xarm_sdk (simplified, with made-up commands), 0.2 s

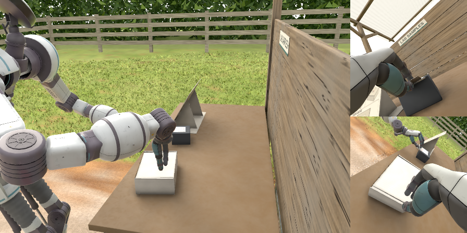R 680 -151 158, 0 -2 -100, 2 100 -2, 18, tips 22 39 153, 30 78 155, 6 77 155. L 670 408 87, 86 0 -50, -50 0 -86, 0, tips 22 -49 152, 30 -67 154, 6 -67 154. Base. Camera 798 -1220 758, -5 94 -34, 100 4 -3
right.set_servo_cartesian([679.8, -151.3, 158.2, -178.8, -0.1, 178.9])
right.set_gripper_position(128)
right.move_thumb(21.9, 39.0, 153.3)
right.move_index(30.0, 77.6, 154.6)
right.move_middle(6.0, 77.2, 154.6)
left.set_servo_cartesian([670.1, 407.7, 86.8, -120.3, 0.3, -89.9])
left.set_gripper_position(0)
left.move_thumb(21.9, -49.3, 152.0)
left.move_index(30.1, -66.9, 154.2)
left.move_middle(5.9, -67.4, 153.8)
base.move(0.0, 0.0, 0.0)

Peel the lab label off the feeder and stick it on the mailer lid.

right.set_servo_cartesian([679.4, -151.4, 158.7, -178.8, -0.1, 178.9])
right.move_thumb(21.7, 38.8, 153.0)
right.move_index(30.0, 77.3, 154.6)
right.move_middle(6.0, 77.1, 154.6)
left.set_servo_cartesian([669.0, 406.8, 105.8, -120.4, 0.4, -89.9])
left.move_thumb(22.5, -56.9, 149.4)
left.move_index(29.7, -60.4, 151.9)
left.move_middle(6.1, -64.3, 152.4)
base.move(-0.2, 0.1, 0.0)
